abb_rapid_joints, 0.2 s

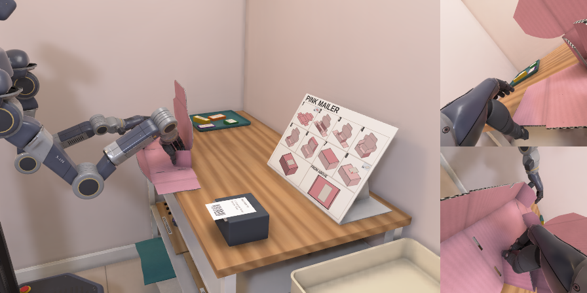R joints -6 41 3 77 36 -95 -91, 577 -59 881, 43 5 -90, -12 99 0, 0, tips 30 39 121, 20 46 124, 5 36 119, -12 47 122, -27 49 109. L joints 19 -2 -15 109 -30 -35 28, 538 288 866, 58 22 -78, -73 -27 -62, 89, tips 15 6 124, 21 -98 126, 4 -99 125, -13 -99 121, -27 -96 107. Torso joints 531. Base. Camera 300 -1234 1419, 33 86 -38, 93 -36 0
T_ROB_R: MoveAbsJ [-6.0,41.5,3.3,77.3,36.4,-95.2,-91.5], vmax, fine, tool0;
T_ROB_R: g_MoveTo 0.0;
T_ROB_R: Set_thumb [29.7,38.9,121.1];
T_ROB_R: Set_index [20.5,45.9,124.1];
T_ROB_R: Set_middle [5.0,36.2,119.1];
T_ROB_R: Set_ring [-12.4,47.1,121.7];
T_ROB_R: Set_little [-26.9,49.0,109.3];
T_ROB_L: MoveAbsJ [18.6,-2.5,-14.7,109.1,-29.6,-35.1,28.3], vmax, fine, tool0;
T_ROB_L: g_MoveTo 89.3;
T_ROB_L: Set_thumb [14.6,5.8,124.5];
T_ROB_L: Set_index [21.1,-98.1,125.8];
T_ROB_L: Set_middle [3.9,-98.7,125.3];
T_ROB_L: Set_ring [-12.7,-98.9,121.4];
T_ROB_L: Set_little [-27.0,-95.9,106.5];
Set_torso [530.8];
Set_base [0.0,0.0,0.0];

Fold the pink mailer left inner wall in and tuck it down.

T_ROB_R: MoveAbsJ [-6.0,39.9,3.5,77.1,36.9,-93.7,-93.0], vmax, fine, tool0;
T_ROB_R: Set_thumb [21.7,70.9,103.2];
T_ROB_R: Set_index [17.5,23.9,111.1];
T_ROB_R: Set_middle [5.0,35.2,118.4];
T_ROB_R: Set_ring [-12.4,46.9,121.6];
T_ROB_R: Set_little [-27.1,49.1,109.4];
T_ROB_L: MoveAbsJ [18.3,-1.3,-15.0,108.0,-30.0,-35.6,29.0], vmax, fine, tool0;
T_ROB_L: g_MoveTo 88.0;
T_ROB_L: Set_thumb [15.0,4.9,124.8];
T_ROB_L: Set_middle [3.9,-98.1,125.7];
T_ROB_L: Set_ring [-12.6,-98.6,121.4];
T_ROB_L: Set_little [-28.3,-99.6,104.8];
Set_torso [530.0];
